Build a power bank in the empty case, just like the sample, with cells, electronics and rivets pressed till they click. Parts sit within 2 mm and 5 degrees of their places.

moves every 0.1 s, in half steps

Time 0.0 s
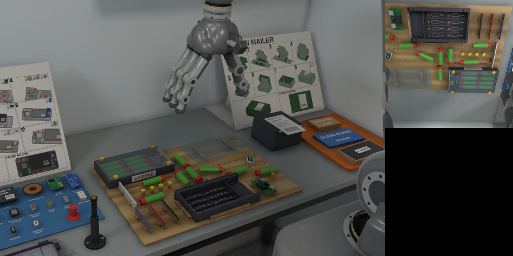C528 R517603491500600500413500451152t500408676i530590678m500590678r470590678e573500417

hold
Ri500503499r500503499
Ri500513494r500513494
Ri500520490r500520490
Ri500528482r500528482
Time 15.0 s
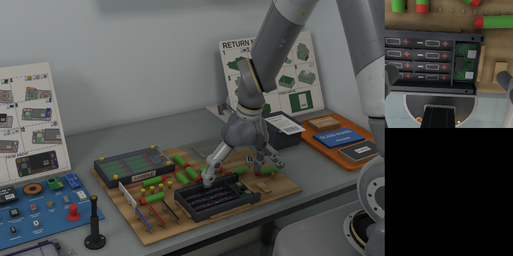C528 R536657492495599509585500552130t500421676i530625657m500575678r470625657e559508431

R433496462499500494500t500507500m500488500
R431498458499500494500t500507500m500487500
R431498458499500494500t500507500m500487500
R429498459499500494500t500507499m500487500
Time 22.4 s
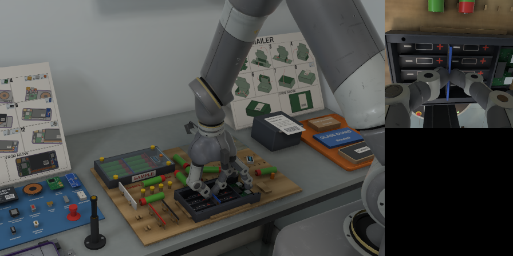C528 R523666484510599507585488552000t500489675i530594676m500510677r470595676e538516426

hold
hold
hold
Rt500503499m500495498
Rt500500501m500499500
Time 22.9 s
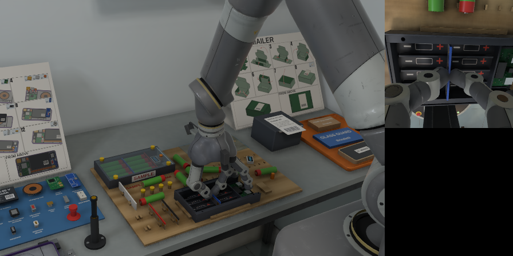C528 R523666484510599507585488552000t500488676i530594676m500510678r470595676e538517427

Rt500498500m500502500
Rt500497500m500503500
Rt500496499m500504499
Rt500495500i500509496m500505500r500509496
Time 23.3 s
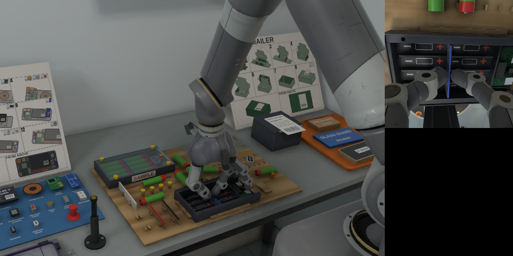C528 R523666484510599507585488552005t500485676i530594676m500513677r470595676e538517427

Rt500495500i500519489r500517491
Ri500520489r500517491
Ri500519488r500516489
R500498500i500513491r500514490
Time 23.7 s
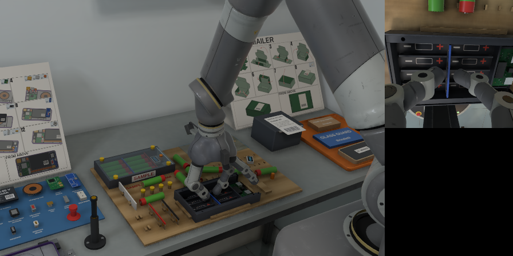C528 R523666484510599507585488552011t500481676i530615665m500516678r470612667e538517427

R500492500i500508493r500511491
R500480500i500505495r500508494
R500476500i500504496
R500478500r500502498
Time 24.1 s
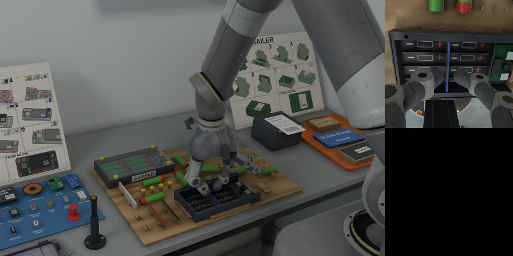C528 R523662484510599507585488552012t500481676i530620661m500517678r470624658e540515425

R501486502i500505496
R500492500i500505496
hold
Ri500501499
Ri500501499
hold
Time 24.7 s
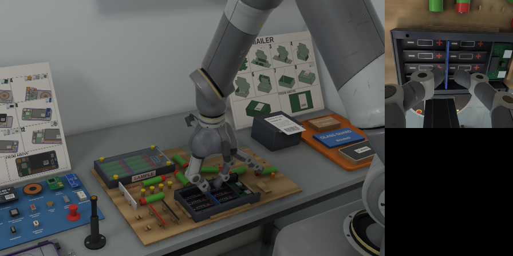C528 R523660484510599507585488552012t500481676i530623658m500517678r470624657e541514424

hold
R514494508498500501500
R529488518497500504500
R555492533495502507500
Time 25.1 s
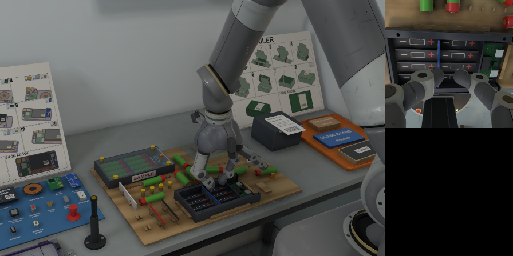C528 R528659487508600506585490552012t500481676i530623658m500517678r470624657e543513425

R576502545493502508500
R584512552494500510500
R578520550494500510500
R555524533495502507500
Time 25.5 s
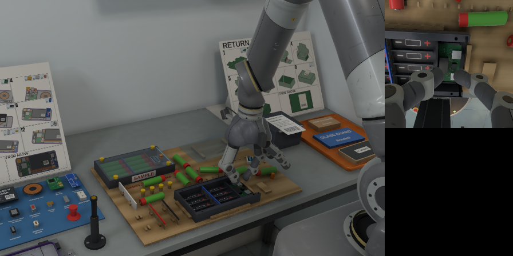C528 R545662498501600501586499552012t500481676i530623658m500517678r470624657e554513437

R529526516
R510520506500500500500
R503516501
R500514500
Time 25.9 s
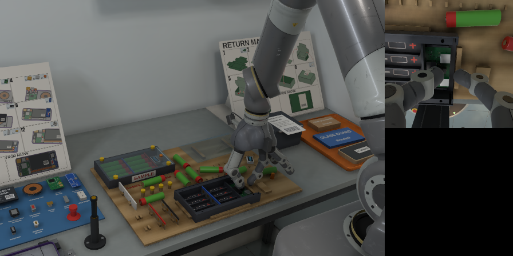C528 R547667499500600500586500552012t500481676i530623658m500517678r470624657e555516443

R499512498
R500516500
R500520500
R503524501
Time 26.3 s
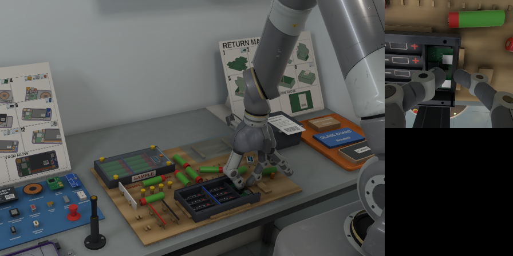C528 R547667499499600500586501552010t500484674i530623658m500517678r470624657e555517444

R504528503t500496502
Rt500495503
R504526503t500495504
Rt500495504
Rt500494505
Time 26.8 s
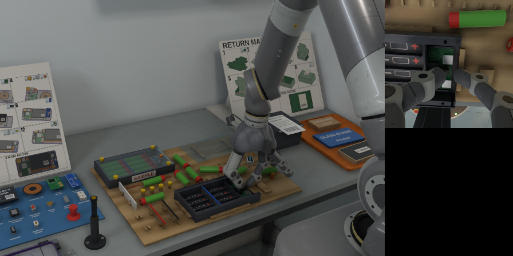C528 R547668499498600499586502552010t500484673i530623658m500517678r470624657e556517445

R504522503t500491505m500502500
R504506503t500490505
R502488499t500490505
R493476495t500491504
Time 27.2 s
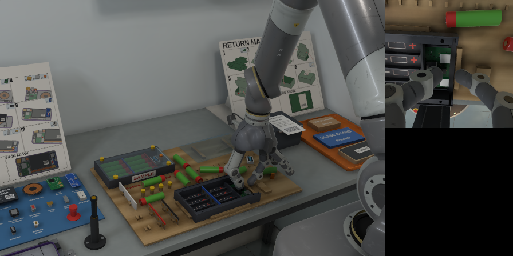C528 R547666499499600499586501552017t500477677i530623658m500518678r470624657e556516443

R480468488t500498500
R451472470503500496500t500503498e483482461
R422478454503500494500t500505497
R403482442503500494500
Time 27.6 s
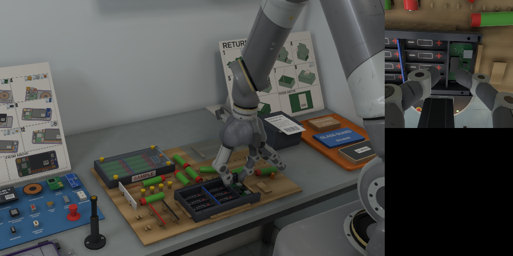C528 R539661494501600501586499551019t500476678i530623658m500519678r470624657e552512434

R397488439503500494500
R397492439503500494500
R397494439502500495500
R397498439502500495500
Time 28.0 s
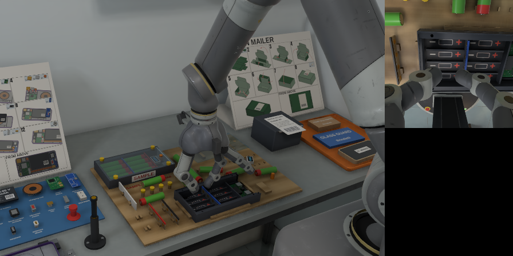C528 R514658479507600504586493551017t500479676i530623658m500519678r470624657e541513422

R400500439503500496500
R412504446503500496500
R430506457503500496500
R455508473
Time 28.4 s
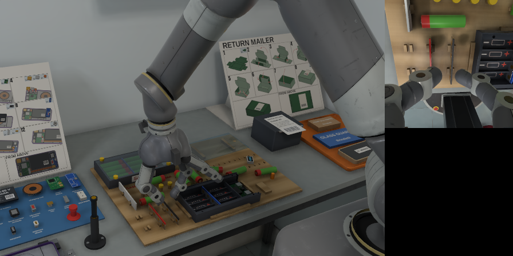C528 R494658467510599506585488551017t500479676i530623658m500519678r470624657e531517413

R476508486
R490506494
R497504499
hold
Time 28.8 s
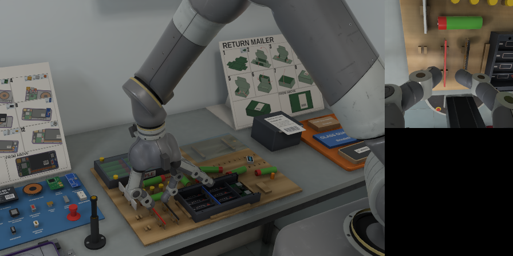C528 R491660465510599506585488551017t500479676i530623658m500519678r470624657e529518412

hold
hold
R501512497500498500500t500503499i500501499m500496499
R501526497t500511496i500499501m500484494r500495504
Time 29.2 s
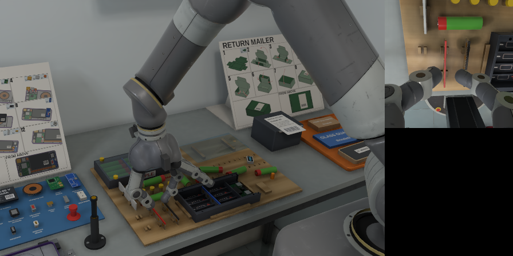C528 R491661465510599506585488551016t500479676i530623659m500518678r470624657e528519412

R502532499t500505498i500501499m500494498r500499501
R500532500500498500500t500513495i500499501m500483493r500495504
R500524500t500496502i500503497m500508504r500503498
R500514500m500509504
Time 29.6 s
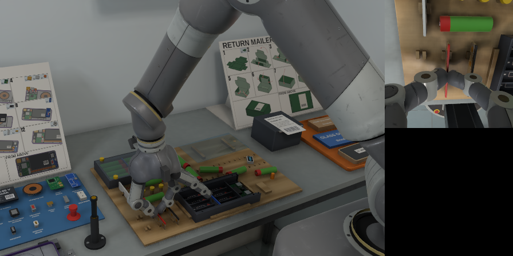C528 R491667465511599506584488552000t500488673i530622660m500506674r470621660e525522414

R500506500t500493503i500503497m500512505
Ri500503497
Ri500504496
Ri500504496m500501500
